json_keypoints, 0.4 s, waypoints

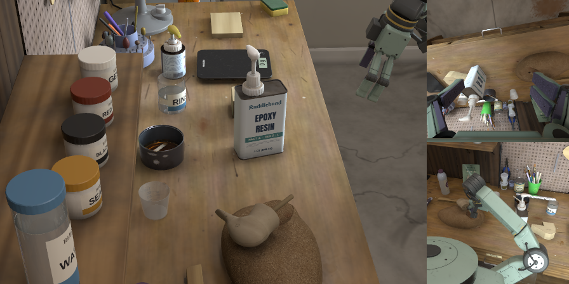R 564 -21 1196, 33 -6 -94, 18 98 0, 120. Base. Camera 952 1245 1980, -4 -81 -59, -100 6 0
{"arm": {"points": [523.5, -13.6, 1308.6, 551.0, -89.4, 1195.6, 576.2, 48.2, 1195.9]}, "base": [0.0, 0.0, 0.000]}

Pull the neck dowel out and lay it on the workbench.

{"arm": {"points": [541.7, -2.7, 1299.9, 572.1, -74.3, 1187.5, 584.3, 56.1, 1184.1]}}
